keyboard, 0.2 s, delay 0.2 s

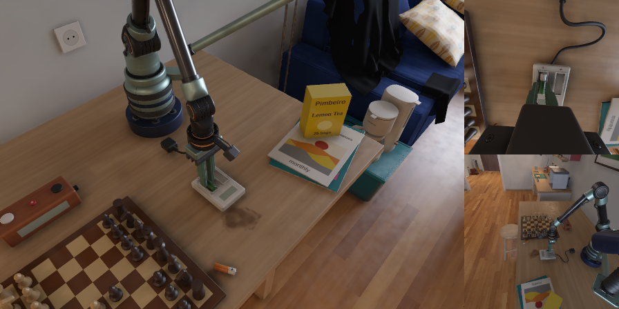R -68 659 528, -1 100 1, 70 0 72, 14. Camera 710, -1 73 68, 100 1 0

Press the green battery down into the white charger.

> f4 x13
